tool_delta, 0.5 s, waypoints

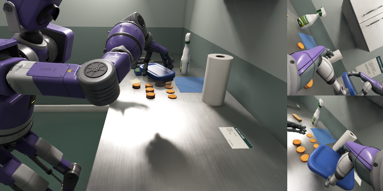R 58 259 791, 6 100 3, 87 -7 49, 94, tips 16 -10 123, 21 100 125, 4 99 125, -13 99 122. L -22 272 959, 52 -19 -84, -85 -1 -52, 96, tips 16 19 120, 21 -112 121, 4 -113 122, -13 -113 118. Camera 450, 0 43 90, 100 -1 0

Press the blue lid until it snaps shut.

R411446546503500501485t500520503i500491502m500493500r501495500 L503500495500500500500t500500500i500499499m500500500r500499500
